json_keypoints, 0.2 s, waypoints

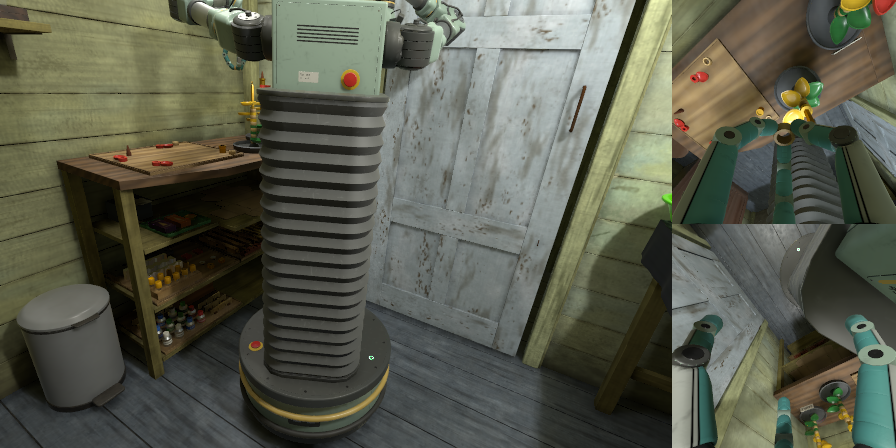R 238 -138 1171, 0 0 -100, 0 100 0, 142, tips 0 -82 147, 71 41 147, -71 41 147. L 519 426 1136, 0 0 -100, 87 -50 0, 20, tips 0 17 146, 14 -8 146, -18 -10 146. Base. Camera -997 -95 1117, 92 5 -39, 8 -100 6
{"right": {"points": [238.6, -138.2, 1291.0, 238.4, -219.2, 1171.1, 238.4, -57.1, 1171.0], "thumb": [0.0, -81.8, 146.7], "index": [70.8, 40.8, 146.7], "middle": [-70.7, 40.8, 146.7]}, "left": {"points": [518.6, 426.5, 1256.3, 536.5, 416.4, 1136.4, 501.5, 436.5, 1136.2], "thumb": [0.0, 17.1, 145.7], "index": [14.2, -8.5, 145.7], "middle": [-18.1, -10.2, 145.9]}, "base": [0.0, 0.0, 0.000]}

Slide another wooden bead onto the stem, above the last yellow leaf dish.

{"right": {"points": [238.7, -137.9, 1291.0, 238.6, -219.0, 1171.1, 238.5, -56.9, 1171.0], "index": [70.7, 40.8, 146.8]}, "left": {"points": [521.2, 378.1, 1258.3, 532.3, 371.2, 1138.3, 510.1, 384.0, 1138.2], "thumb": [0.0, 10.5, 142.8], "index": [4.3, -4.2, 140.8], "middle": [-7.9, -4.1, 140.9]}, "base": [0.1, 0.0, 0.000]}
